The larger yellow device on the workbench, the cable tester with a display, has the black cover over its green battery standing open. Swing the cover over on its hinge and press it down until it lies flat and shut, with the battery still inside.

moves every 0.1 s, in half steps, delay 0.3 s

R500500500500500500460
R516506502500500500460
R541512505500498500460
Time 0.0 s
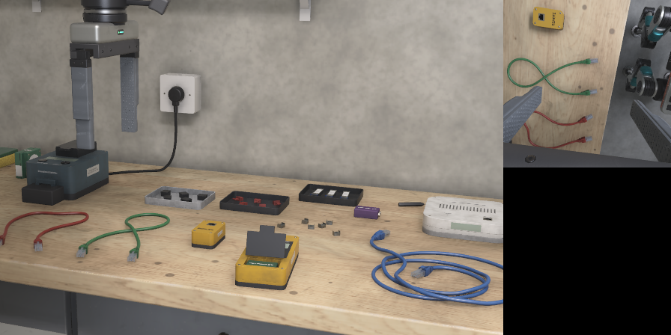C514 R446557525500600500471500404128e441475438

R575524502500496500460
R606532494502494500460
R624538479506492499460
R635540468510492499460
R636540460512492496474
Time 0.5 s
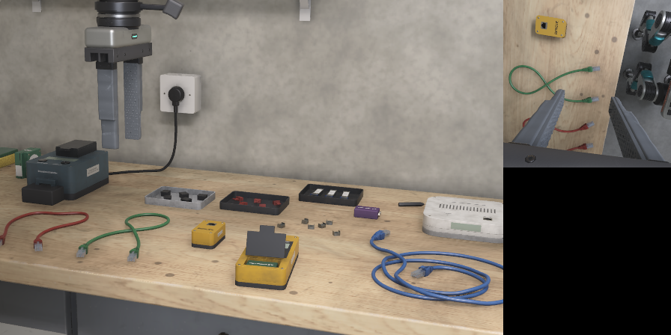C514 R453560526500600500472500404054e443477439

R636540460512494496500
R636540460512494496500
R636540458510494497500
R630538458510492497500
R618534462510492497500
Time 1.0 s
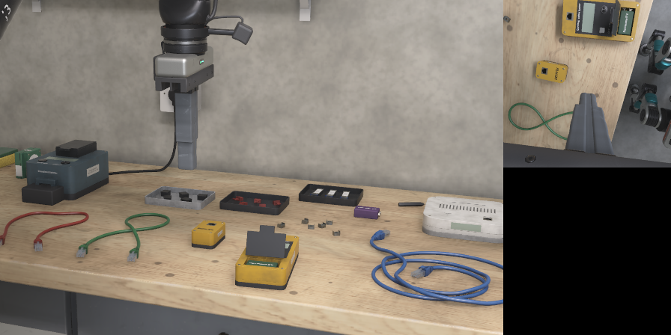C514 R479568520501600506477507403000e453475434

R601528468510494497500
R581524475
R556518482504498499500
hold
hold
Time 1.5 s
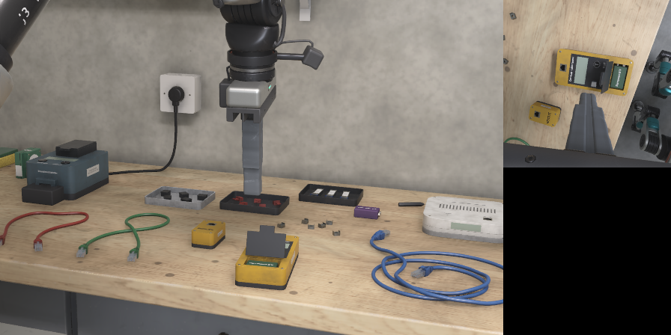C514 R503574512502599513482514403000e463476429

hold
hold
R499516506
R498534512500502498500
R498552516
R498560514
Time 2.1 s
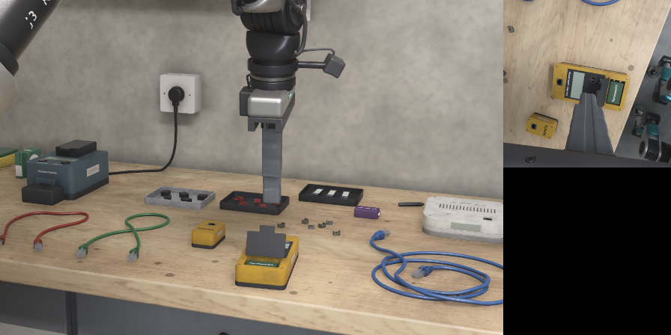C514 R509576511502599515482515403000e466477428

R499556504
R499546494
R497530478
R496514468
R492504459
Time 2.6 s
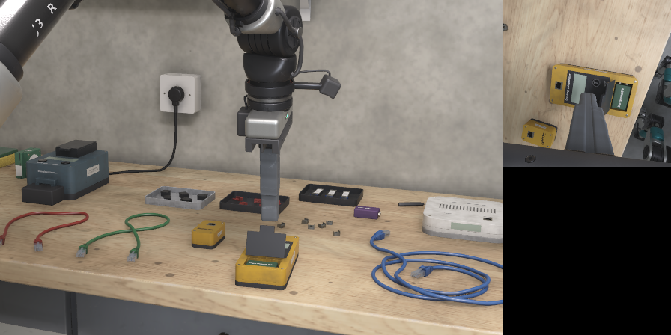C514 R508585513503599514481515403000e467480432

R490502455
R490506457
R490510459
R493518465
R494526469
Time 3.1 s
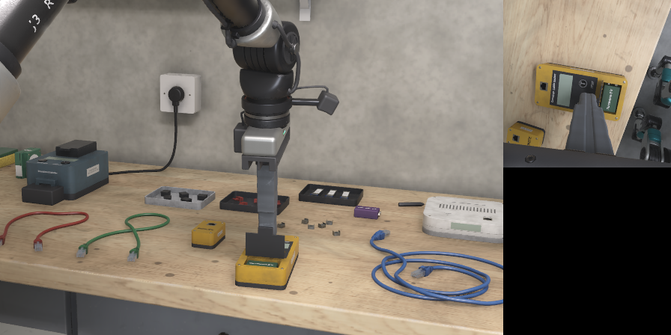C514 R507589507503599515481515403000e467478429

R497530476
R498534484
R499534490
R499532496
R500532498
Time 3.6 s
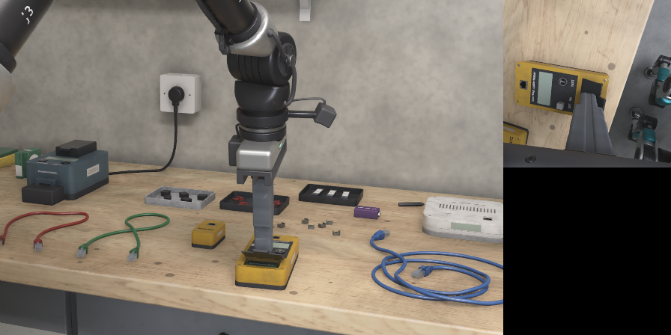C514 R506592500503599515482515403000e466475425

R500540498
R500540498
R500534498498500502500
R500510498
R500482498
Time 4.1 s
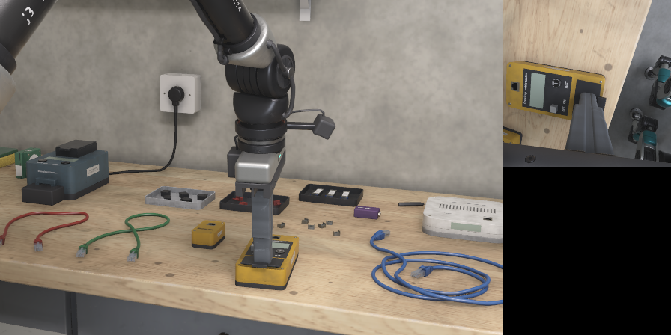C514 R506596499504599515482516403000e467476426

R500448498
R500420498
R498424500
hold
hold
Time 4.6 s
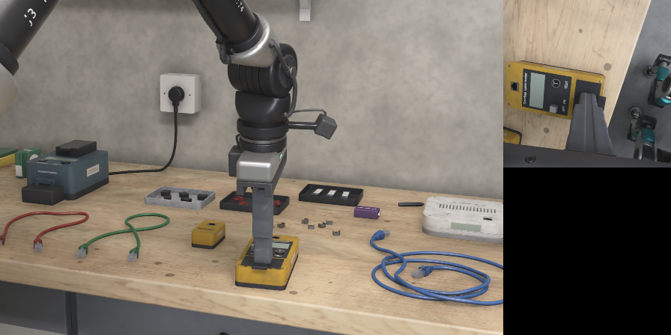C514 R506594499502599514481515403000e467476425

hold
hold
hold
R497476494500500500540
R494452489500500500540
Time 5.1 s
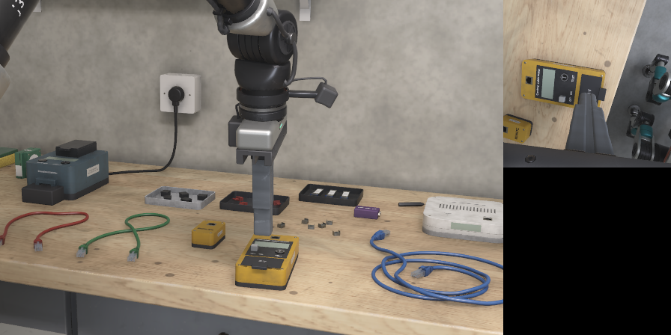C514 R505585499503599515481515403000e464472422

R491424481500500500540
R489410477500500500540
R489408477500500500540
R487418482500500500540
R490444487500500500538
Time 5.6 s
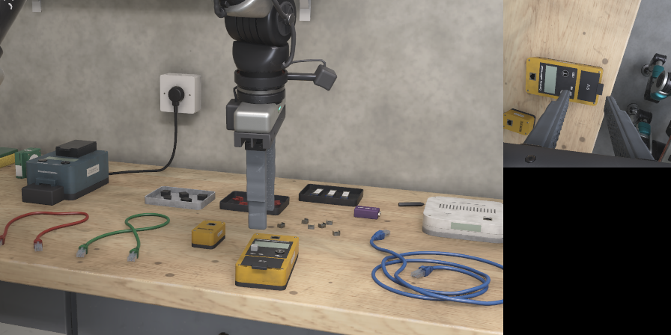C514 R505577497503599515481515403061e462470419

hold
hold
hold
hold
hold
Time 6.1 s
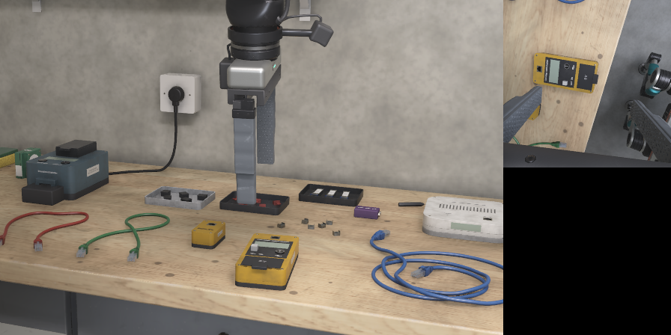C514 R503564494503599515481515403128e457465413

hold
hold
hold
hold
hold
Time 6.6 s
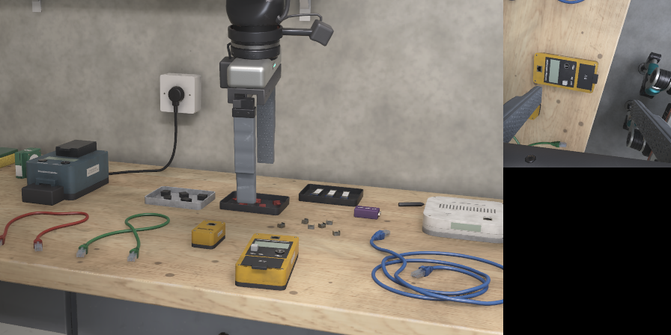C514 R503564494503599515481515403128e457465413

hold
hold
hold
hold
hold
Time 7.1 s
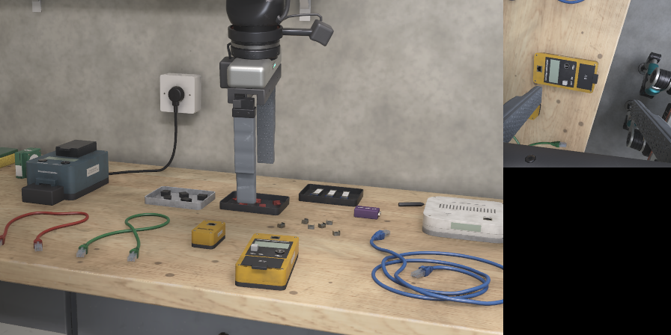C514 R503564494503599515481515403128e457465413

done
